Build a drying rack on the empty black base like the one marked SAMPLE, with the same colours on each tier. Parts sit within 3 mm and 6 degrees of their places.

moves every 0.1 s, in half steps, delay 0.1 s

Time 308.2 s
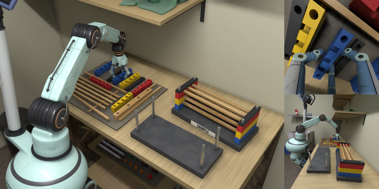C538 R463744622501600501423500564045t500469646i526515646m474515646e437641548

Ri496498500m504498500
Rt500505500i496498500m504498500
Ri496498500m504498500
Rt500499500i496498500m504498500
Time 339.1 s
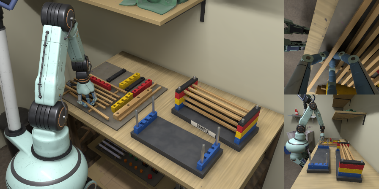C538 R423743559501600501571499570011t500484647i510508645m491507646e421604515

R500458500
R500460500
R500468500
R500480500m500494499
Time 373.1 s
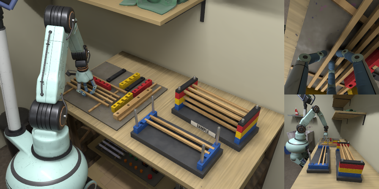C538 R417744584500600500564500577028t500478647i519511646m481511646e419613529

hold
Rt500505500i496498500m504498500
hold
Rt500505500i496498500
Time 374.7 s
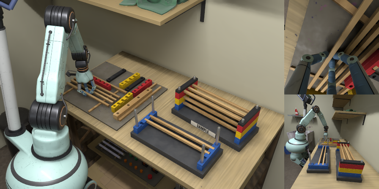C538 R417743584500600501564499577011t500483647i508507646m489507645e419612529

R500460500i495495497m503497498
R500458500
R500464500
R500472500
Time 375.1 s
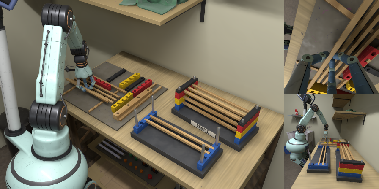C538 R417734584500600501564499577010t500483647i507507646m490507645e418608524

R500486500
hold
hold
R500500500
R504498498
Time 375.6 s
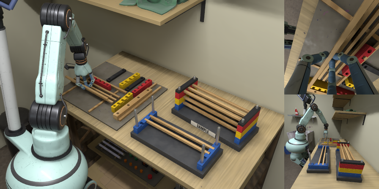C538 R417733584500600501564499577010t500483647i507507646m490507645e418608522

R518490486500502500500
R537482471500504500500
R559480454498504500500i497494497
R579480440498506500500
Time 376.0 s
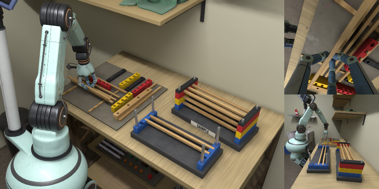C538 R425730578500600500566500575010t500483647i507507646m490507645e420605517

R586482435498506500500
R586484433496506499500
R586484433496506499500
R588482432
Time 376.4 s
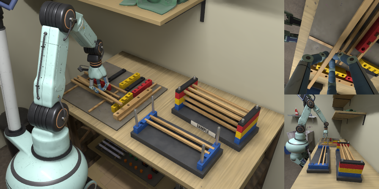C538 R444726563500600499569501572010t500483647i507507645m490507645e424601507

R588480432498502498500
R588478432496502499500
R586476435
R586474435i498494498m502496499
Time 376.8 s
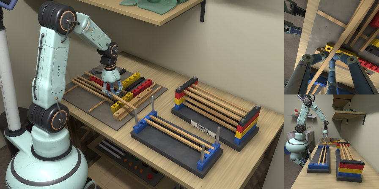C538 R463721548499600497570502571010t500483647i507507645m490507645e426599499

R586472433496498499500
R586472433
R586476433496498499500
R584478431496496499500i496495497m502497498
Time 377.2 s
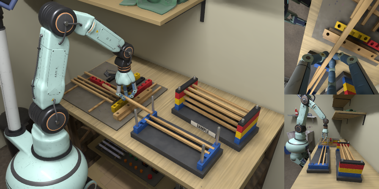C538 R483715532499600496569504572010t500483647i507507646m490507645e428598494

R584482431
R585488427498496498500
R583496423496496499500
R579502421496496499500
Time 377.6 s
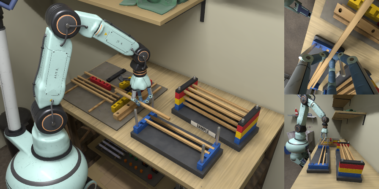C538 R499713517500600494567504574010t500483647i507507645m490507645e434599493

R577510422496496499500
R576518418496496499500
R574526416496496499500
R570532419
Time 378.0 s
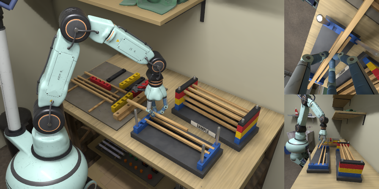C538 R514716499500600492565506576010t500483647i507507645m490507645e445603491

R567540421498496498500
R559546428
R542542448496498499500
R526536468
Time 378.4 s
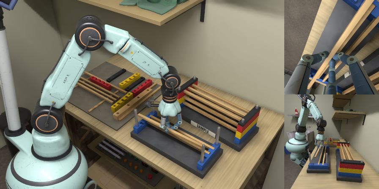C538 R527726483500600491563507577010t500483647i507507645m490507645e457610487

R512522486
hold
hold
hold
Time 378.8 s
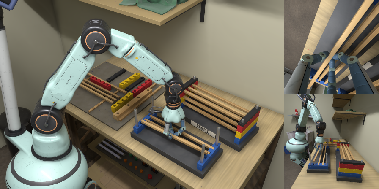C538 R528728482500600490563507577010t500483647i507507645m490507645e460611487

R502508502
R502518500
R497518494
R491512491
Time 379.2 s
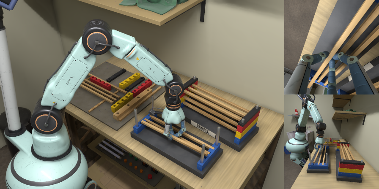C538 R528731482500600490563507577010t500483647i507507645m490507645e461612487

R488508500502500502500
R489506507505500505500
R495506505505500509500
R502506500507500509500
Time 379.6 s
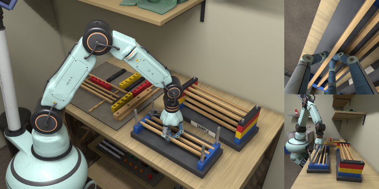C538 R526732482496600493563508577009t500483647i507507645m491507644e462613487

R506504503507500507500i498494498
R507504505
R502508502500498498500
R500512498498498496500
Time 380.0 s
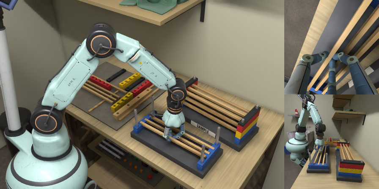C538 R527734483494600495562507578009t500483647i507507645m491507644e464614486

R500508498
R500504500498500498500
hold
hold
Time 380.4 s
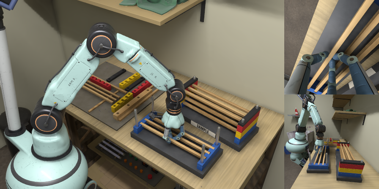C538 R527735483496600494562507578009t500483647i507507645m491507644e464615487

Rt500505498i498495498m501498500
Rt500502499i499498499m500499500
Rt500499500i501501500m499501500
Rt500497500i503502500m497502500
Rt500496500i505502500m496502500
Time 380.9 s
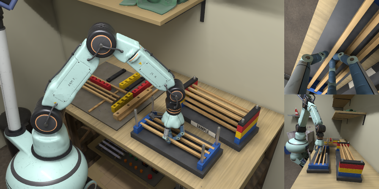C538 R527735483496600494562507578013t500481647i508508645m490508645e464615487

Rm496502500
Ri505502500m498501500
Rt500500499i505502501m497500501
R500496500i505501501m497500501
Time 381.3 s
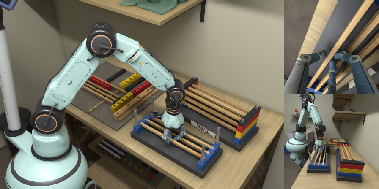C538 R527735483496600494562507578021t500479647i514510646m486509645e464615487

R500476500i504500501m497500502
R500454500
R500448500m498501501
R500454500i501500500
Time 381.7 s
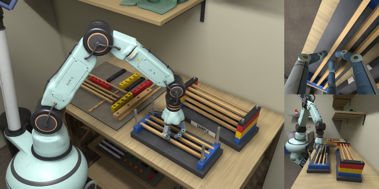C538 R527727483496600494562507578024t500479646i517510646m483510647e460611486

R500476500
R500492500
hold
hold
R489482511500506500500t500490500i510505500m491505500
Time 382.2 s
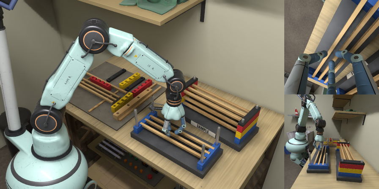C538 R527723483496600494562507578025t500479646i517510646m483510647e459610486

R475462527500514500500
R458450548500522498500
R443446562500528498500m496502500
R437446573502534498500
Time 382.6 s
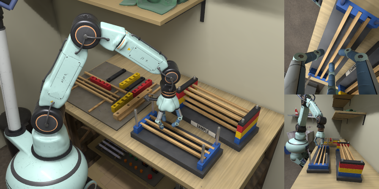C538 R519714492496600494573507568045t500469646i527515646m474515647e448604488

R435452577502536498500
R433462579502540498500
R432474581502544498500
R432490585502546498500
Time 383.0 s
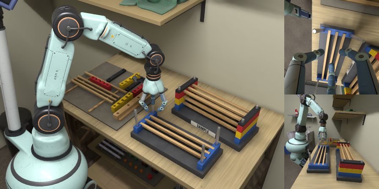C538 R502705511498600496592503539046t500469646i527515646m473515647e434598490

R436508587502550498500
R439526588502552500500
R442538586502552500500
R444548586502554498500
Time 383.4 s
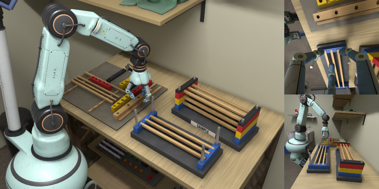C538 R490711530499600497600501502046t500469646i527515646m473515647e430598493

R444552584502556498500
R442552584504556498500
R444548582504554498500
R444544582504554498500
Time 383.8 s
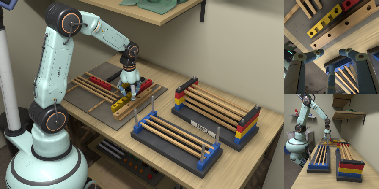C538 R477721548500600498592499462046t500469646i527515646m473515647e432601500

R445542577504550499500
R459536558504536499500
R473530538504524499500
R488518518502512500500
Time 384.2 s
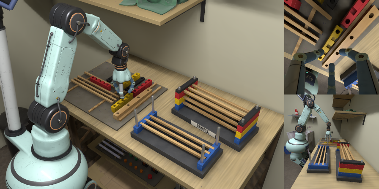C538 R470728559501600500581499441046t500469646i527515646m473515647e433604508

R497508504
hold
hold
R500516498
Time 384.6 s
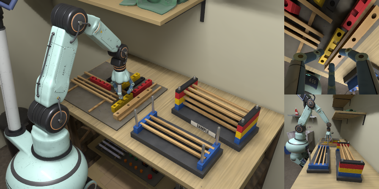C538 R469729559501600500580500440046t500469646i527515646m473515647e434604509

R500532498502500500500
R500540498
R500542498
R500538500
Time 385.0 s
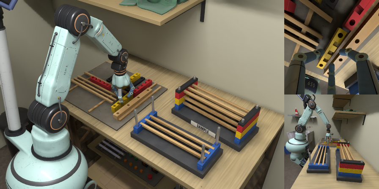C538 R469737559501600501580500440046t500469646i527515646m473515647e437607513

R500528500
R500514500
hold
R500500500
